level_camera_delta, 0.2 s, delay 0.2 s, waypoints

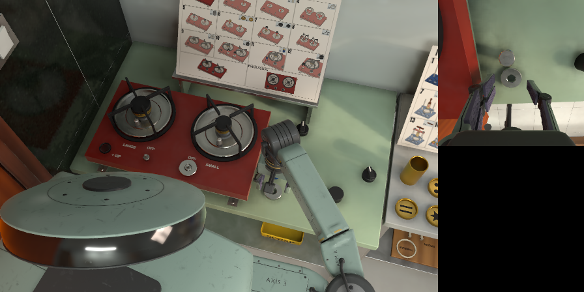R 96 1106 506, 0 100 0, 95 0 -33, 62. Base. Camera 1918, -4 87 49, 100 5 0

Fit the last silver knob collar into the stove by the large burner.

R501527499 B500500500
